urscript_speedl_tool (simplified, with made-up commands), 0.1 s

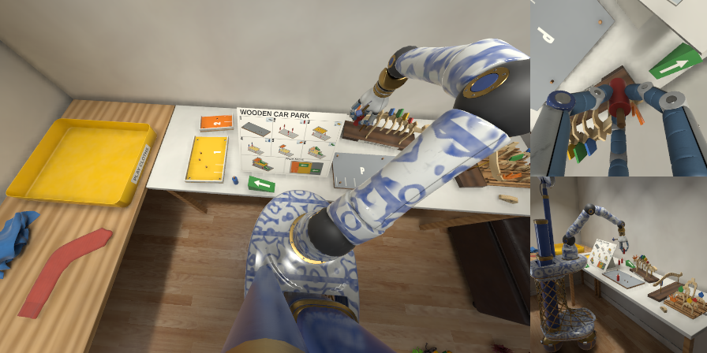R 385 565 505, 3 99 12, -20 -11 97, 17, tips 0 -16 145, 14 8 146, -15 8 145. Base. Camera 783, 0 92 40, 100 0 0

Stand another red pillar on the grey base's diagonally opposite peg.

speedl(in_tool([-0.048, -0.053, 0.131, 0.01, 0.17, -1.19]), a=5)
rq_move(221)
set_thumb([0.000, 0.000, 0.000])
set_index([0.000, 0.000, 0.000])
set_middle([0.000, 0.000, 0.000])
set_base([0.000, 0.000, 0.00])
